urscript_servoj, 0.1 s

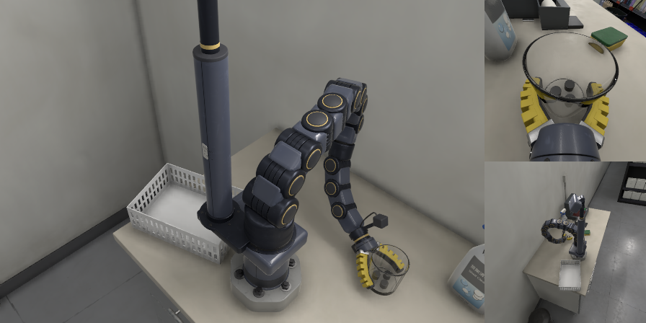R joints -1 27 -7 31 -69 19 24, 187 -194 29, -28 -90 -34, -95 30 -1, 67. Camera -391 -325 843, 51 53 -68, 71 -70 0
servoj([-0.0169, 0.4657, -0.1290, 0.5453, -1.2004, 0.3255, 0.4257])
rq_move(60)

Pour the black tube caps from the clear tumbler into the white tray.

rq_move(89)
